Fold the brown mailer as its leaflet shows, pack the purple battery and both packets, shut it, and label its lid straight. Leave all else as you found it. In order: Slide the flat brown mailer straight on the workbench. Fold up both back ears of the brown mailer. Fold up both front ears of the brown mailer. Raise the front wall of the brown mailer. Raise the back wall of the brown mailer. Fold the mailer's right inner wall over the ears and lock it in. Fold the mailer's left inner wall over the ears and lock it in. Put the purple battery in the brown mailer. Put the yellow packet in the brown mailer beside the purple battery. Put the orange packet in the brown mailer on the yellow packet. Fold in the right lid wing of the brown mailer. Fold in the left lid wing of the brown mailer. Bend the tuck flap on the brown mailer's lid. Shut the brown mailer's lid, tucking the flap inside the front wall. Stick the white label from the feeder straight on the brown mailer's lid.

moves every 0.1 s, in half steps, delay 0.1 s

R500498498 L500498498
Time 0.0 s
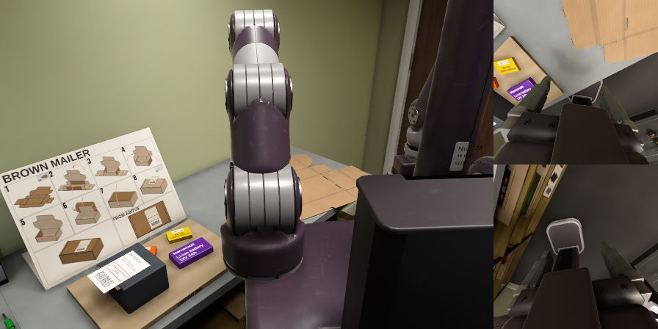C527 R590624433499600500600501502094e595506399 L501633477500600501600500501094e502524429

B501498503
B505492509
B511484519
B517476528
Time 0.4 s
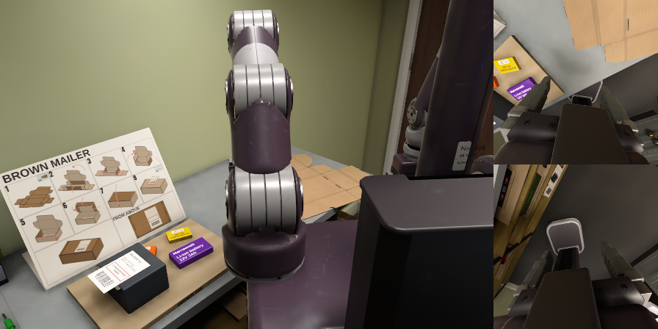C527 R590623435500600500600500505094e597506402 L500633477500600501600500504094e503524430

B522469537
B526463545
B531457553
B535452559
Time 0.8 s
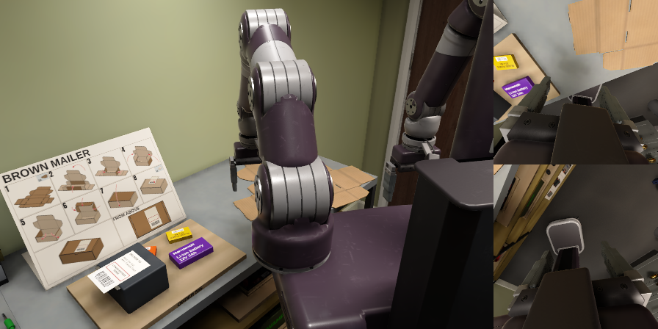C527 R595624452500600499598500517094e605506419 L500633481500600501599500517094e509524435

B538449563
B540446566
B541445569
B542444570
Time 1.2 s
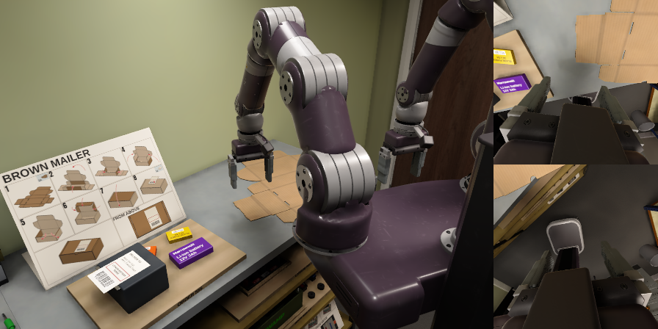C527 R597624477500600499593501536094e613506447 L498633487500600501593500536094e516524443

B541445569
B540446567
B538448564
B536452559
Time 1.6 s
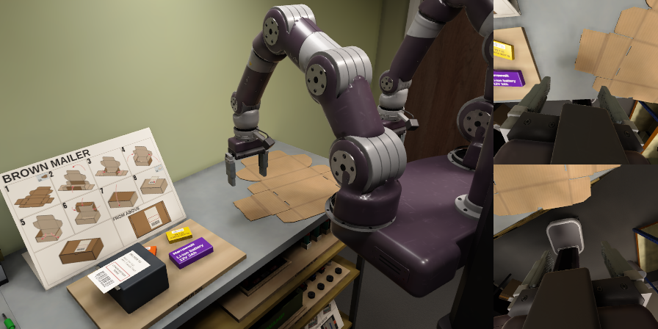C527 R594624502500600499584501554094e616506476 L495633493500600500584500554094e521524453

B532457553
B527462546
B522468539
B517475530
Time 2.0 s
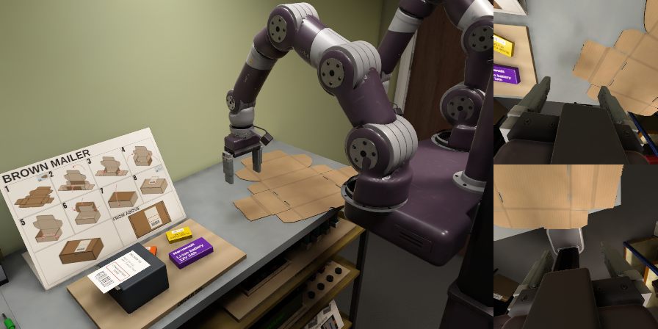C527 R589624520500600499575501566094e615506497 L493633496500600500576500565094e524524460

B512483521
B506491511
hold
hold
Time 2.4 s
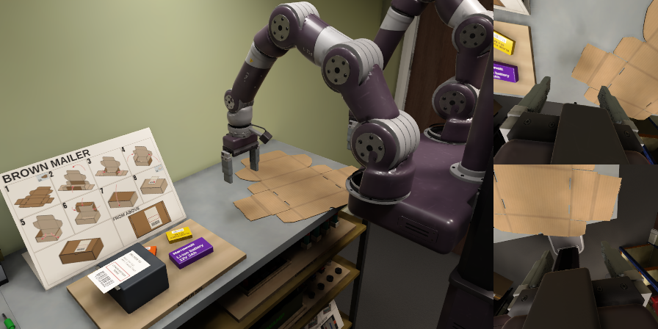C527 R587624525500600499573501569094e614506502 L492633497499600500573500568094e525524463

hold
hold
hold
hold
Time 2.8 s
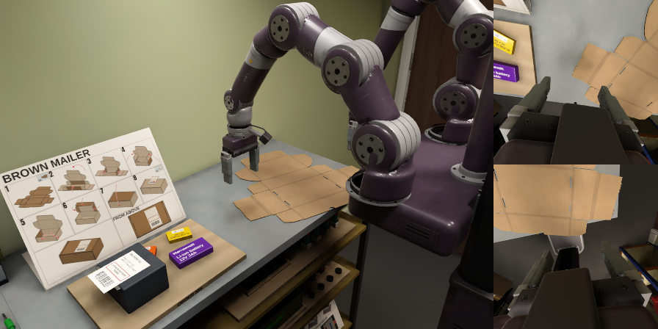C527 R587624524500600499573501569094e614506502 L492633497500600500573500568094e524524463

hold
hold
R497524514500506500475 L517518508500506500475
R491552531500512500460 L534540520500510500460
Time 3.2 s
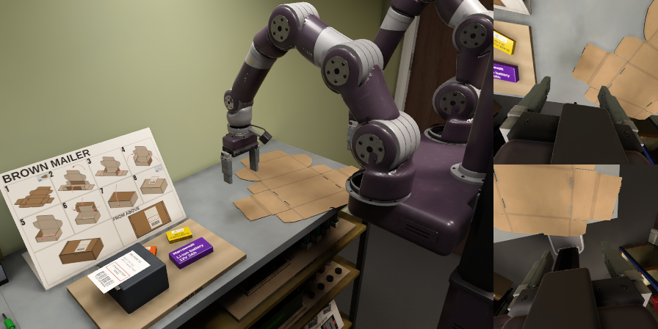C527 R587626525500600499574500567074e612507504 L493634497500600500574500567087e525525464

R487574547500516500461 L545556531500514500460
R487582553502516502460 L551562535500518500460
R487586553502518502465 L557564534500520500460
R487584549502518500500 L557562530500518500482
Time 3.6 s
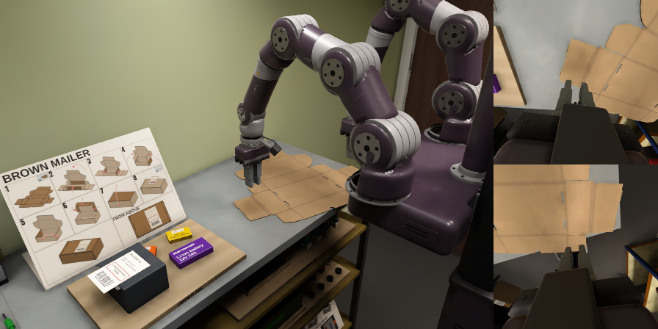C527 R583643536500600499581501558000e602520519 L503648505500600500582501557004e527533472

R487578547502518500500 L549556529502516500500
R488570541504516502500 L542550524502514498500
R491554533504512502500 L534540520502512498500
R494538523502508500500 L525528513502508500500
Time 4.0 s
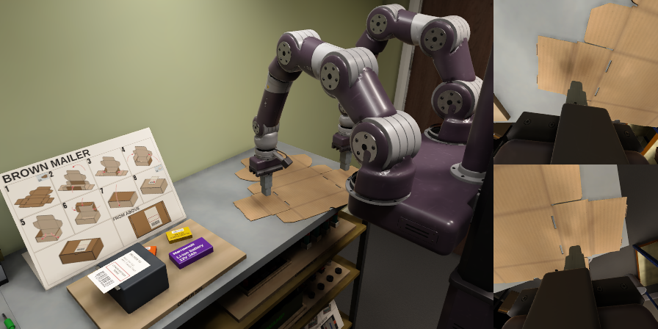C527 R581658545500600499587500549000e596534529 L512659510500600500587500548000e531542479

R497518512 L514512505
hold
R500498498
L500498498
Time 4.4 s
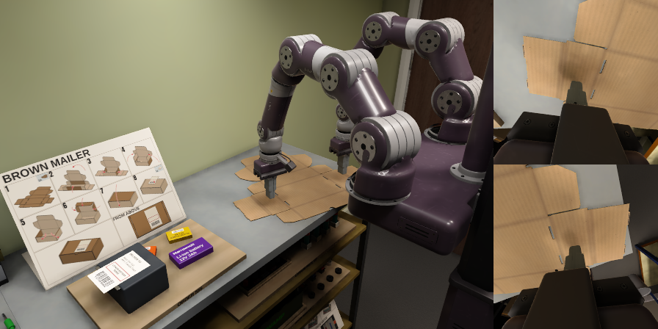C527 R580660547500600500588500547000e595537530 L514660511500600500588500547000e532543480

hold
hold
hold
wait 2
R502510498 L502510500
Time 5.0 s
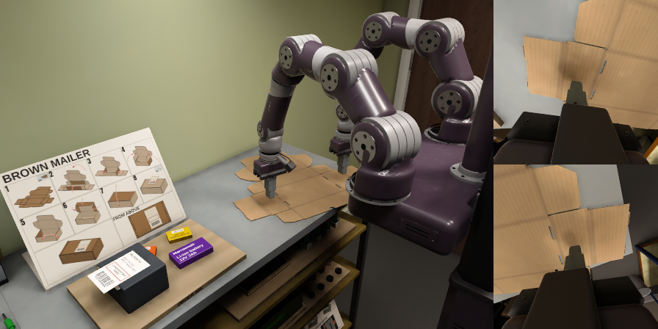C527 R580660547500600500588500547000e595537530 L514660511500600501588500547000e532543480

R502524498 L502522504
R502526500 L501524506
R502520500 L501518506500500500500
R502516498 L502514502
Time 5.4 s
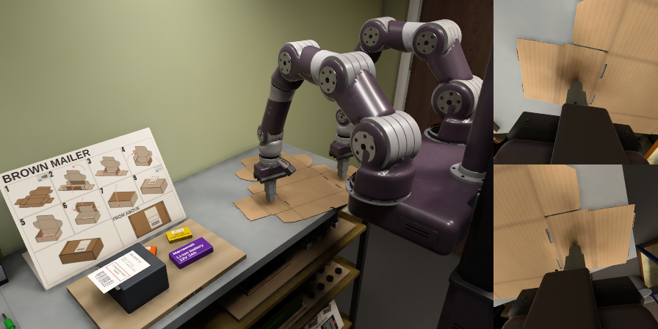C527 R580666547500600500588500547000e594541532 L514665513500600500588500547000e531548482

R502512498 L500512498
R500506498 L500506498
hold
hold
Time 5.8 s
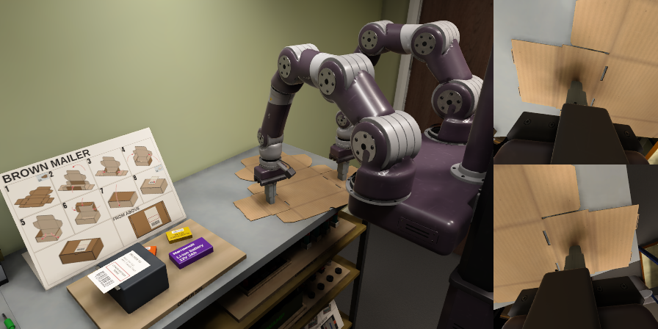C527 R581667547500600500588500547000e594543533 L514667513500600500588500547000e531549483

R478504502500492500500 L487504485500492500500
R455506507500484500500 L475506469500484500500
R441506510500480500500 L468506461500480500500
R437506510502480500500 L468506461500478500500
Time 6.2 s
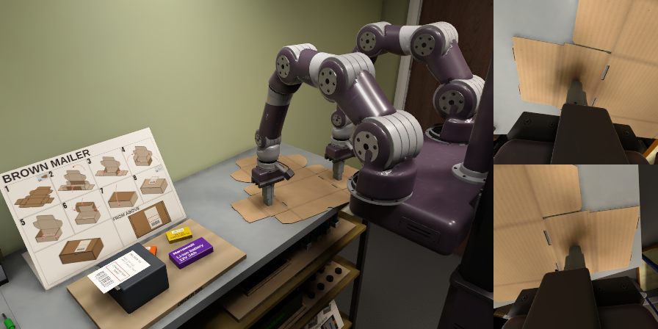C527 R574667548500600500583500555000e590544532 L510667508500600501583500555000e528549480

R435506509502480502500 L470506461498478500500
R435506507500480502500 L472506461498480500500
R435506505500478500500 L472506461498480500500
R437506506502480500500 L476506463498480500500
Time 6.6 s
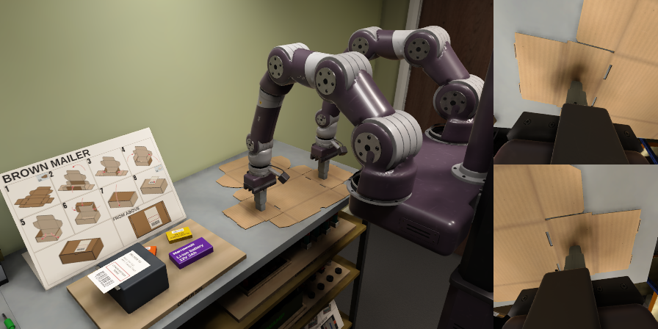C527 R561667550500600500574500567000e584548530 L504667501500600501574500567000e523548476

R455506504502486502500 L483506472498486500500
R474506501500492502500 L489506485500492500500
R488506501
hold
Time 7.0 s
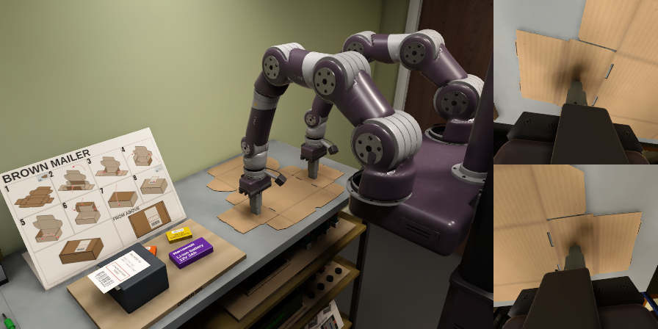C527 R554667550500600500569500572000e581550529 L502667498500600501569499573000e521547474

L498506496
hold
R498504498 L500504496
R500494498 L500494496
R502482500 L498482500
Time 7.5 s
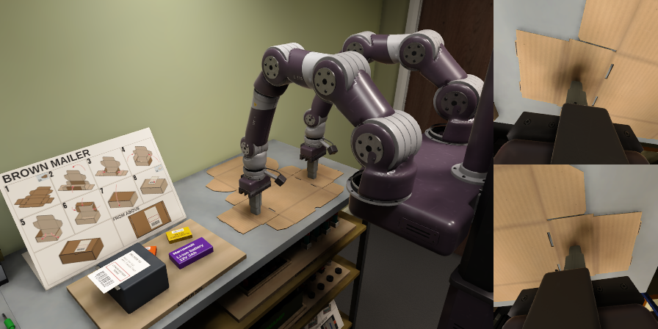C527 R554667550500600500569500572000e581549529 L502667497500600500569500573000e521547474

R504472519 L482472514500502500500
R502470540500504500500 L465472527500504500500
R492480563500506500500 L442480534500504500500
R480488576 L426488539500504500500
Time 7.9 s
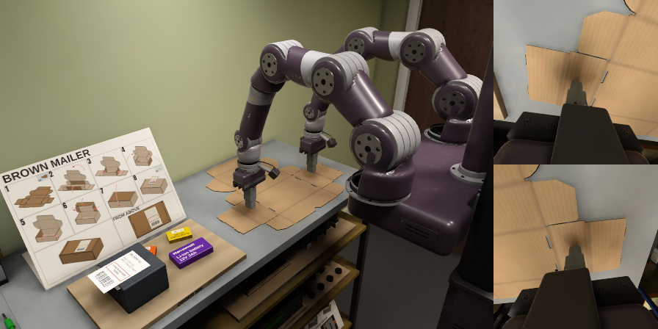C527 R553662558500600500571500571000e584548532 L494662502500600500570500571000e519546474

R479496572502504500500 L426496537500504500500
R480498562502506500500 L435498530500504500500
R485498547 L452498519500504502500
R491496533 L467498513
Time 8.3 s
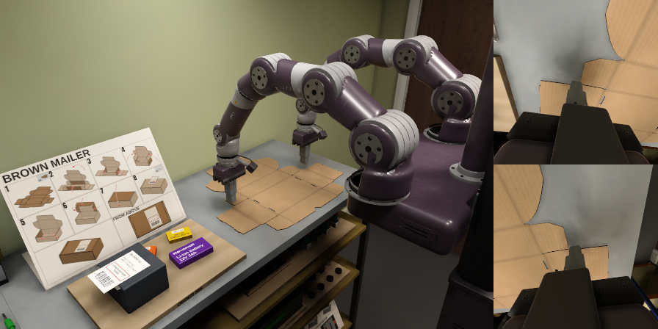C527 R548662572500600500573500569000e584554538 L480661509501600500572500569000e514554474

R496498516 L483498506
R500498504
hold
hold
